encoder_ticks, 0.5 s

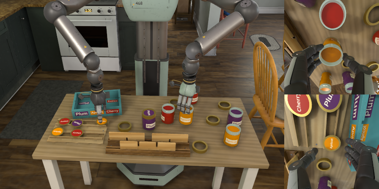R joints 81 36 -124 92 -52 -8 -46, 474 -237 872, -3 -1 -100, -98 -21 3, 73, tips 0 -47 145, 23 45 147, 0 44 147, -23 45 147. L joints 82 39 -115 103 -62 -13 129, 456 204 925, -1 0 -100, -91 41 1, 57, tips 0 36 145, 23 -29 146, 0 -38 147, -23 -32 146. Torso joints 912. Base. Camera 1536 79 1703, -83 -8 -55, -8 100 -2
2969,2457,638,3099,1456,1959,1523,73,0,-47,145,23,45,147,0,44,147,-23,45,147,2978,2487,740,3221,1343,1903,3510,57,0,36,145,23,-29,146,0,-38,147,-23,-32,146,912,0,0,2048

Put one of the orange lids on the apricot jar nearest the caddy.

2968,2456,639,3102,1456,1957,1526,73,0,-47,145,23,45,147,0,44,147,-23,45,147,2979,2489,740,3223,1341,1903,3511,42,0,0,132,23,-12,141,0,-12,141,-23,-11,141,912,0,0,2048
